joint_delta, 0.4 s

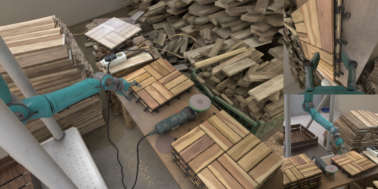R joints -15 -12 86 -15 -34 -67, 762 92 60, 67 3 -74, -74 -3 -67, 66. Camera 424 -606 882, 32 59 -74, 84 -54 -7

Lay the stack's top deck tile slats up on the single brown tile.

R489448641517411480530
